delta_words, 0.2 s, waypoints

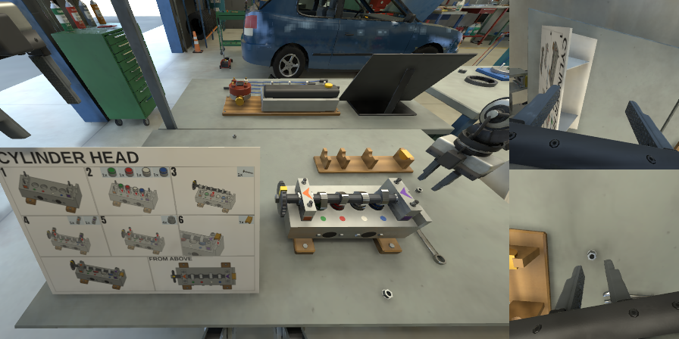R 500 376 304, -1 100 -1, 33 0 -94, 30. L -330 133 250, 0 100 0, 0 0 100, 95. Base. Head 0 47. Camera 431, 0 73 68, 100 0 0

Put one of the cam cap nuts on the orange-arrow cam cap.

R right 5 down 3 away 3 tipaway 0 L right 0 ccw 1 B501500500
